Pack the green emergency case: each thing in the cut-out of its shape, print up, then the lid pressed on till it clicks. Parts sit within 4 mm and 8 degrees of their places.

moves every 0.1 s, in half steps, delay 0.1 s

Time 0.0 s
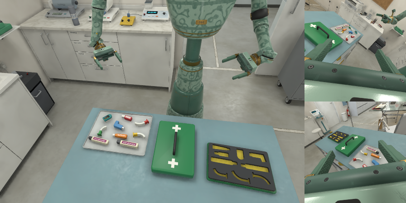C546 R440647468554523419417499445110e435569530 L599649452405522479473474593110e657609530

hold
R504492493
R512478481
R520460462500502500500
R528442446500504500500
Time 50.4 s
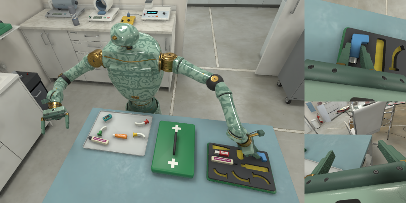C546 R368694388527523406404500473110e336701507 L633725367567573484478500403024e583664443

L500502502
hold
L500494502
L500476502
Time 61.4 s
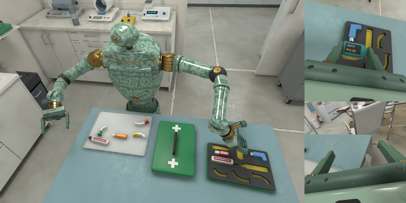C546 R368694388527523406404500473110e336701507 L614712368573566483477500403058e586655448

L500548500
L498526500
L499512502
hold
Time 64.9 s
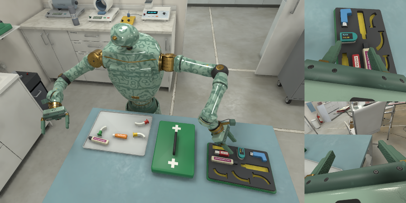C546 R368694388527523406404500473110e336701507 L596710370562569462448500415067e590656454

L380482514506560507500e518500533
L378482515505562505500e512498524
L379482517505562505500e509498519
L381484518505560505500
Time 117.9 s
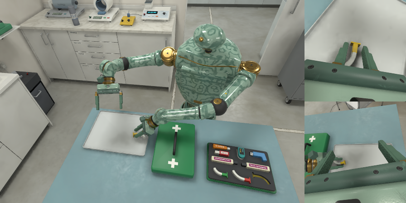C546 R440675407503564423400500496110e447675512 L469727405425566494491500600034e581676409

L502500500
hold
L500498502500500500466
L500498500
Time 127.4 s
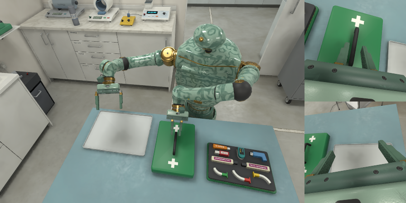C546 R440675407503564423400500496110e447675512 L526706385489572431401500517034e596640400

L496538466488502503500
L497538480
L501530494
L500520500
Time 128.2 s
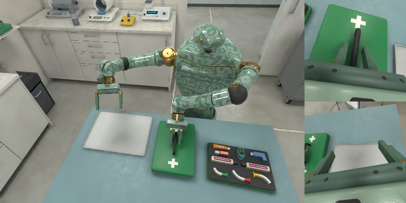C546 R440675407503564423400500496110e447675512 L525716380487567427402500517034e593645400

L500498502498500500466
hold
L502498500500500500500
hold
L500488500
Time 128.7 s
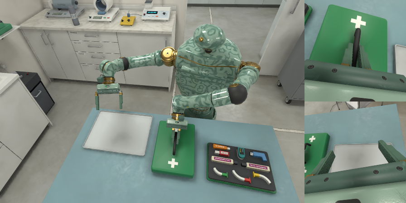C546 R440675407503564423400500496110e447675512 L525716380487567427401500517013e593645400

L500470502
L508446498500496500500
L521424495500490500500
L548428484498476500500
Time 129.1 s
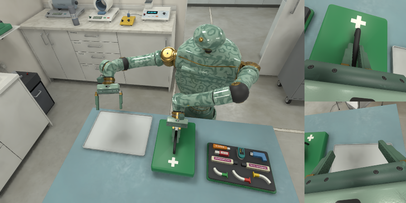C546 R440675407503564423400500496110e447675512 L526711379488567427401500516014e595642400

L582454474498458500500
L607480466500444500500
L616492462500440500500
L617496464498442500500
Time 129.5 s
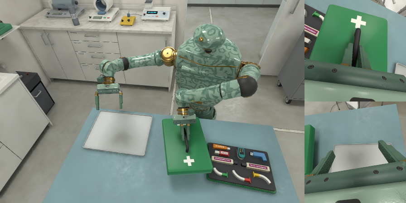C546 R440675407503564423400500496110e447675512 L541701374508567426401500489014e601634399

L615498466500442498500
L614498469500440498500
L614498469500440500500
L616498470498440500500
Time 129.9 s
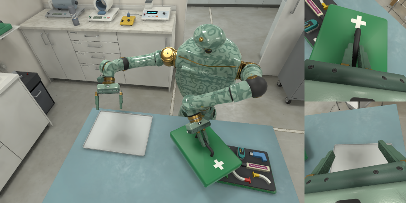C546 R440675407503564423400500496110e447675512 L565701367538567436414500449014e609632396

L614498471498440500500
L612498471500440498500
L610498472500442498500
L605506473500446498500
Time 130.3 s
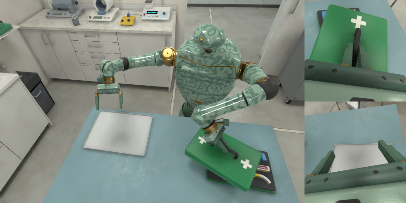C546 R440675407503564423400500496110e447675512 L589701360561567458444500417014e619632393

L593516478500450500500
L568526484500464500500
R500500502 L535530492498480499500
L512528499
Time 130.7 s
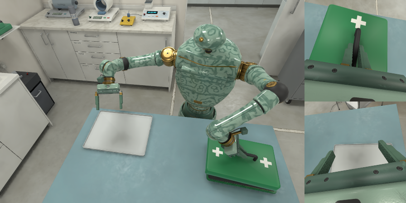C546 R440675407503564423400500496110e447675512 L607704355572567482476501403014e628636390

L502518501
L500508502
hold
hold
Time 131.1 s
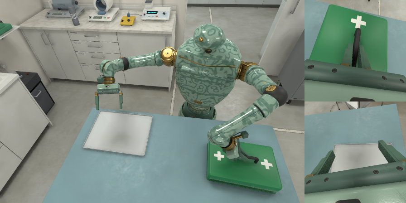C546 R440675407503564423400500496110e447675512 L609709354573567484479500402014e628639389

hold
L500500502
L500502502
L500504502
L500504502
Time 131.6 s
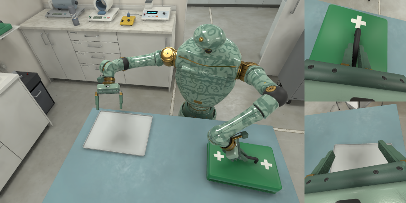C546 R440675407503564423400500496110e447675512 L609709354573567484478500402014e628640389

L500506502
L500506502
L500506502
L500506500
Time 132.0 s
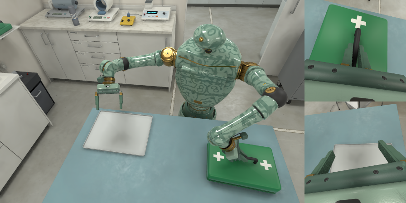C546 R440675407503564423400500496110e447675512 L609711354573567484479500402014e628641388

L500506500
L499504502
L500504502
L500506502
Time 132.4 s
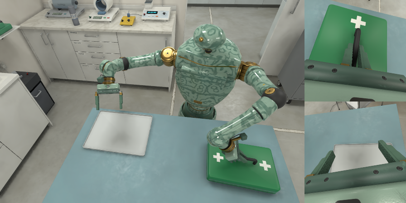C546 R440675407503564423400500496110e447675512 L609713354573567484479499402014e628642388

L500508502
L500512502
L500514502
L502516501
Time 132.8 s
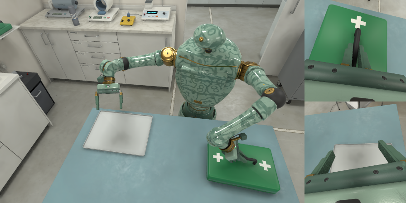C546 R440675407503564423400500496110e447675512 L609713354573567484479499402014e628642388

L502520501
L500498498
L500498500
R500498500
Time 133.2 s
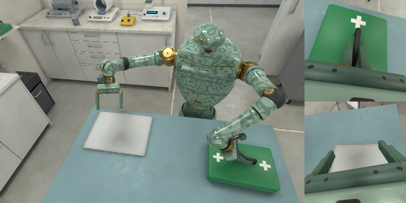C546 R440675407503564423400500496110e447675512 L609713354573566484479499402014e627643388

hold
hold
hold
L500494502
L500492502
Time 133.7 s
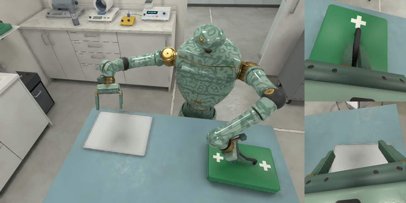C546 R440675407503564423400500496110e447675512 L609713354573566484479500402014e627643388

L500490502
L500488502
hold
hold
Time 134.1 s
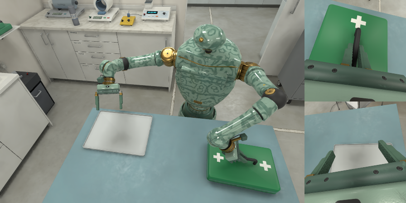C546 R440675407503564423400500496110e447675512 L609713354573567484478500402014e628642388

hold
hold
hold
L501496504500500500500
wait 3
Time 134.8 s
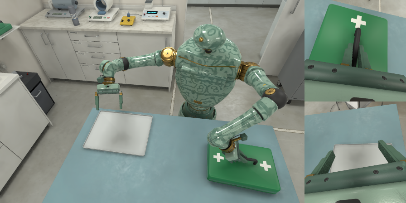C546 R440675407503564423400500496110e447675512 L609713354573567484478500402014e628642388

L500496502
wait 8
L500498502500500500531
hold
hold
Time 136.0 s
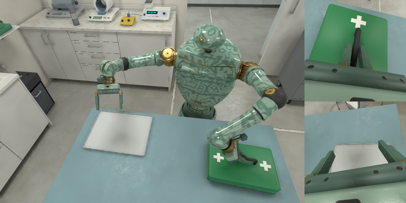C546 R440675407503564423400500496110e447675512 L609713354573567484478500402034e628642388

hold
L500492502
L500470502
L499444504
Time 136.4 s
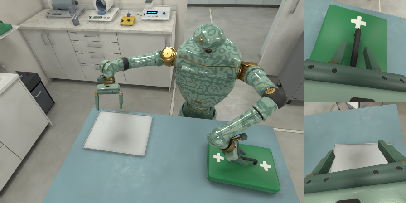C546 R440675407503564423400500496110e447675512 L609712354573567484478500402045e628642388

L501424514
L508418535
L521424569
L529438594
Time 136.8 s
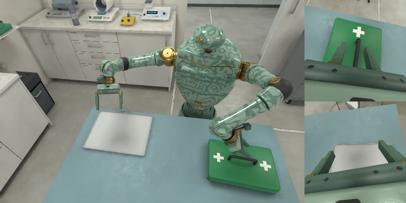C546 R440675407503564423400500496110e447675512 L610697359572567484478500402045e631632392

L530452600
L525464589
L520476565
L513484544
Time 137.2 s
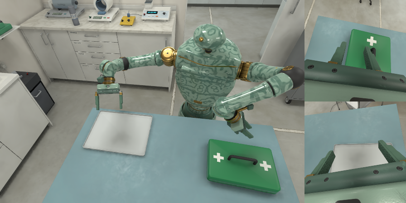C546 R440675407503564423400500496110e447675512 L616688378572567483478499403045e641621397

L508490527
L505494513
L501498506
hold
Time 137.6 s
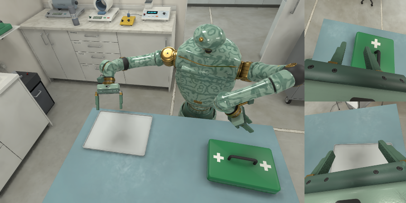C546 R440675407503564423400500496110e447675512 L617686383573567484478500402045e643619399

hold
hold
hold
hold
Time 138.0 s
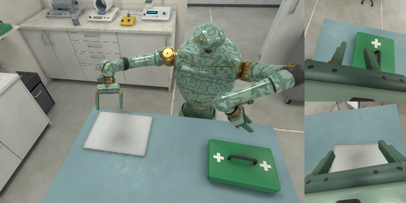C546 R440675407503564423400500496110e447675512 L617686383573567484478500402045e643619399

hold
hold
hold
hold
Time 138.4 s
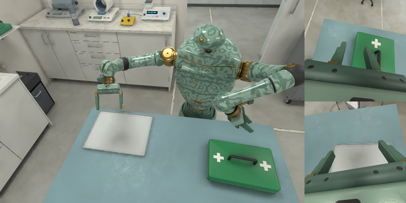C546 R440675407503564423400500496110e447675512 L617686383573567484478500402045e643619399

done
